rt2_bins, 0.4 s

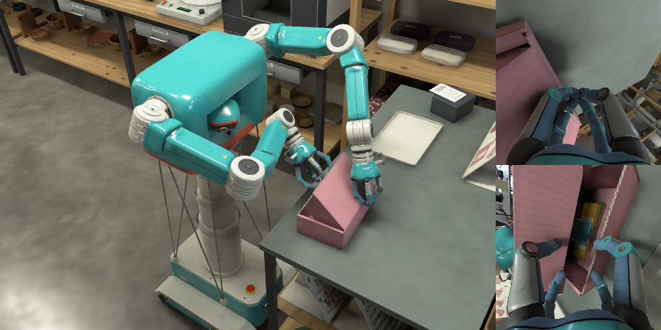R 429 28 110, 74 -8 -67, -56 48 -67, 65, tips 0 -40 123, 38 0 123, 0 39 123, -38 0 123. L 592 37 88, 38 -31 -87, 81 56 15, 2, tips 0 8 122, 8 0 122, 0 -7 122, -7 0 123. Base. Camera 1020 -1045 1206, -48 59 -65, 80 59 -6

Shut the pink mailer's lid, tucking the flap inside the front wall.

0 122 127 118 138 143 121 111 128 128 128 128 128 128 128 128 128 128 128 128 126 128 130 130 100 129 255 128 128 128 128 128 128 128 128 128 128 128 128 128 128 128
